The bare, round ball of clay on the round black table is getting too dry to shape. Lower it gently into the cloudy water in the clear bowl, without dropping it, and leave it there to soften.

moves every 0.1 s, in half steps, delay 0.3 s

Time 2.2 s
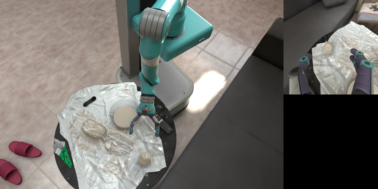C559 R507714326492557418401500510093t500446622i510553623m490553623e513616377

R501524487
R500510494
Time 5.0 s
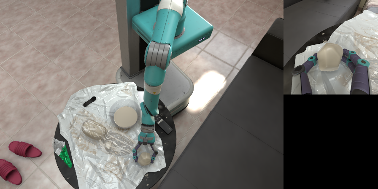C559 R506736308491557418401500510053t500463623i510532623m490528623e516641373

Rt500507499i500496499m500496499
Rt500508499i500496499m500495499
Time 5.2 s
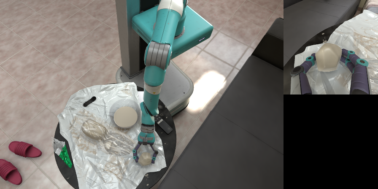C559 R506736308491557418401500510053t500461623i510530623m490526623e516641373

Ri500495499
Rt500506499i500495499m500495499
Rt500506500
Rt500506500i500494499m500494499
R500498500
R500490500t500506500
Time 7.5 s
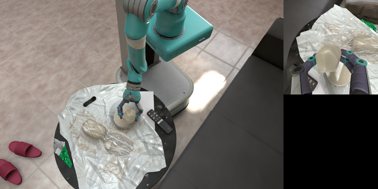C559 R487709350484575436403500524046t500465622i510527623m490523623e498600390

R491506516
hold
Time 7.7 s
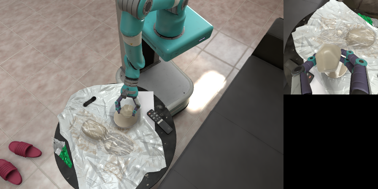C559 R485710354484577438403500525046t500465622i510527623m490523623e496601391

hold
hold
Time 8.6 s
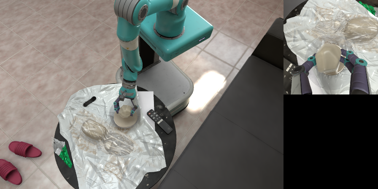C559 R483720357485583446403499526045t500465622i510527623m490523623e493607389

R500538500508500500500
R500532500
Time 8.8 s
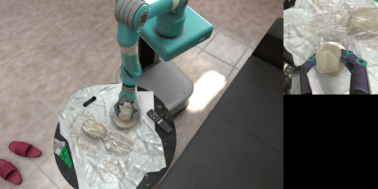C559 R483726357487586451403500526045t500465622i510527623m490523623e493611388

R500524500
R500518500501500499500
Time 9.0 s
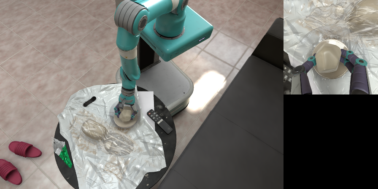C559 R483730357488588454403500526045t500465622i510527623m490523623e493614387

R500514500
R500506500500500500500
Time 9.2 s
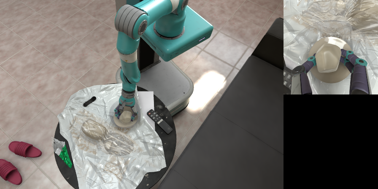C559 R483733357487588455403499526045t500465622i510527623m490523623e493617386

hold
R500500500t500506499m500495499
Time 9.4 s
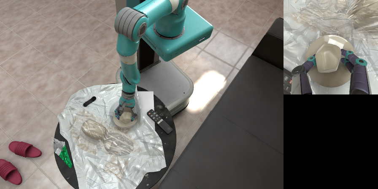C559 R483734356488589455403500526045t500465622i510527623m490523623e493618386

hold
hold
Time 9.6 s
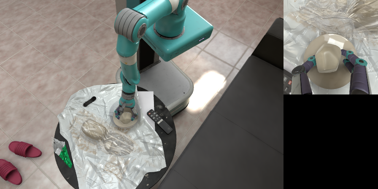C559 R483735356488589455403500526045t500465622i510527623m490523623e492619385

R500504500i500494499
R500506500499498499500
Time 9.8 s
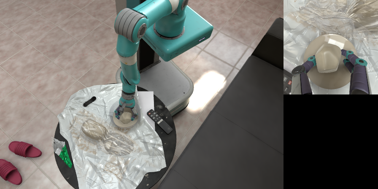C559 R483735357488589455403500526044t500466622i510527623m490523623e492619386

hold
R500502500500500500500i500495500
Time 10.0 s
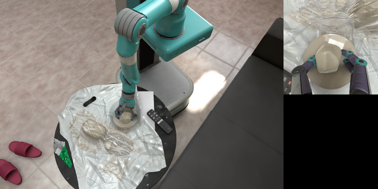C559 R483735357488588455403500526044t500466622i510527623m490523623e492619385

hold
Rt500506500
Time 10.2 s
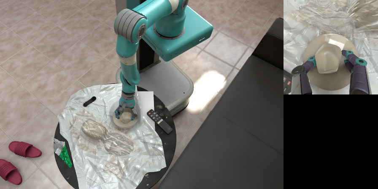C559 R483735357489588454403500525043t500467622i510526623m490522623e492620386

Rt500505500
Rt500501500i500501500m500501500
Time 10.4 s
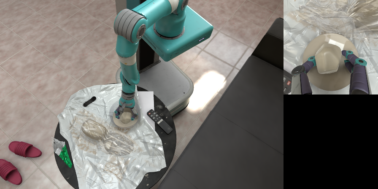C559 R483735357488588455403500525043t500467622i510526623m490522623e492620386

R500500500t500494500i500510500m500513501
R500498500t500489500i500517500m500520500
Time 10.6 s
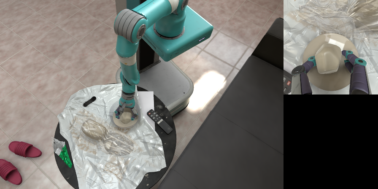C559 R483735357488588455403500525043t500467622i510526623m490522623e492620386

R500494500t500489500i500516500m500519500
R500484500
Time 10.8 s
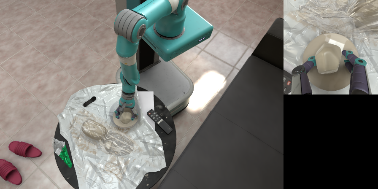C559 R483735357488588455403500525046t500466622i510528623m490525623e492620386

R500470503t500497500
R500450506499500501500
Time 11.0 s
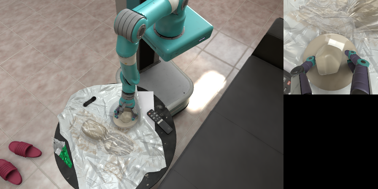C559 R483735357488588455403500525066t500458622i510539624m490538623e492619386

R502432507496500502500
R502420510485500502500
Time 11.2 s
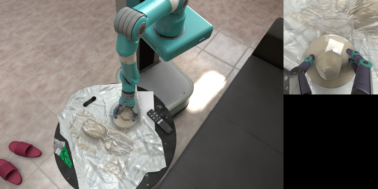C559 R483732357488588455403500525073t500455622i510543623m490543623e492616386

R504416514473500506500
R504418514469500507500
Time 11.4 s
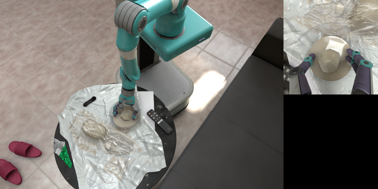C559 R483725358487588453403500525074t500455622i510544623m490543623e493610388

R505426515472500507500
R504442514479500505500
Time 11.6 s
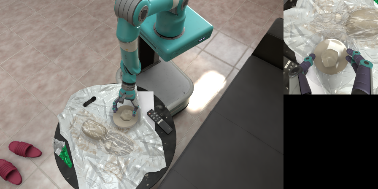C559 R484716359486583446403500525074t500455622i510544623m490543623e493603392

R502460510486500504500
R500480503
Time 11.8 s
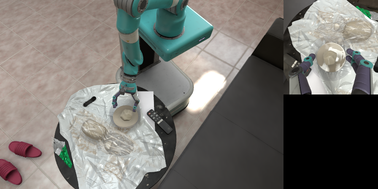C559 R484707360483576437403500525074t500455622i510544623m490543623e493598395

R500494500
hold
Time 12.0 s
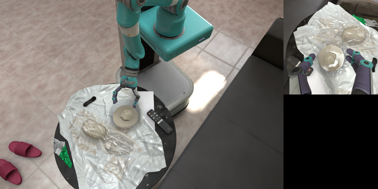C559 R484703361482573434403500525074t500455622i510544623m490543623e493596397

hold
hold
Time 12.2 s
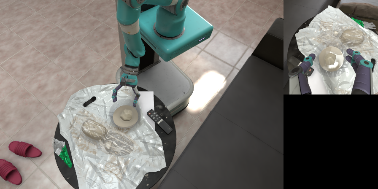C559 R484702361482572433403500525074t500455622i510544623m490543623e493595398

hold
hold
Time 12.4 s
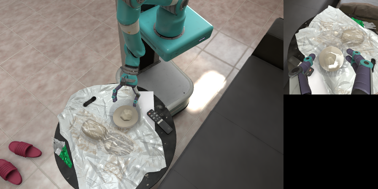C559 R484702361482572433403500525074t500455622i510544623m490543623e493595398

hold
hold
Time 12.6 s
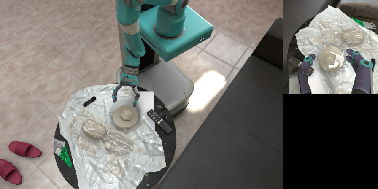C559 R484702361482572433403500525074t500455622i510544623m490543623e493595398

hold
hold
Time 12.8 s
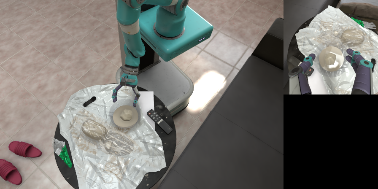C559 R484702361482572433403500525074t500455622i510544623m490543623e493595398

hold
hold
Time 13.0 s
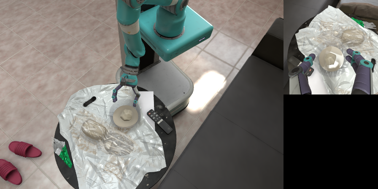C559 R484702361482572433403500525074t500455622i510544623m490543623e493595398

hold
hold
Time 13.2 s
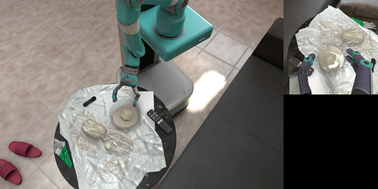C559 R484702361482572433403500525074t500455622i510544623m490543623e493595398

hold
hold
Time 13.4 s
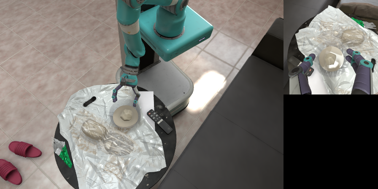C559 R484702361482572433403500525074t500455622i510544623m490543623e493595398

hold
hold
